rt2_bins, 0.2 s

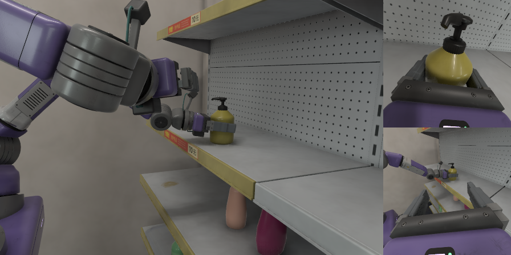R 404 -280 510, 57 82 -12, 82 -55 15, 94. L 726 68 367, 96 -24 -14, -24 -97 0, 83. Camera 256 -774 534, 37 91 -18, 93 -37 1

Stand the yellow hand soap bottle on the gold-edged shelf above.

0 143 132 96 118 151 121 0 128 128 128 128 128 128 0
